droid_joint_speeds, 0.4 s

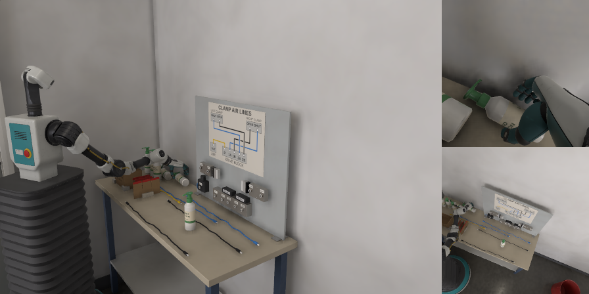R joints 40 9 51 -21 -46 46, 683 -383 53, 27 -5 -96, 76 -60 24, 64, tips 15 7 124, 21 86 125, 4 86 125, -12 87 122, -28 89 109. Torso joints 401. Base. Camera -1189 -1503 809, 88 39 -26, 40 -91 0

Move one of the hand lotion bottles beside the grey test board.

[0.07, 0.00, -0.31, -0.10, 0.23, 0.13, 0.33, 0.000, 0.000, 0.000, 0.000, 0.000, 0.000, 0.000, 0.000, 0.000, 0.000, 0.000, 0.000, 0.000, 0.000, 0.000, 0.000, 0.000, 0.000, 0.000]
